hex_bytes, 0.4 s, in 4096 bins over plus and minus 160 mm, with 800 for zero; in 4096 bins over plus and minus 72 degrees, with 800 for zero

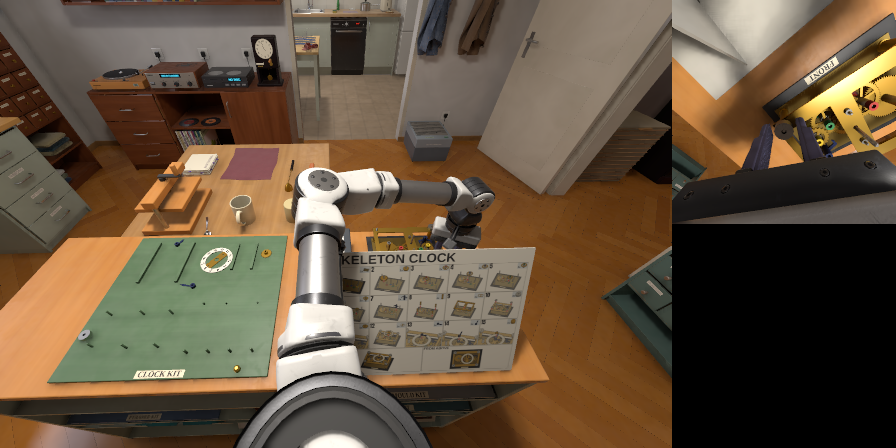R 310 588 453, 0 100 1, -93 0 36, 33. Base. Camera 663, 0 71 70, 100 0 0

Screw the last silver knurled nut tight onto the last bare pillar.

88096251A8017FF76AA9E800800800
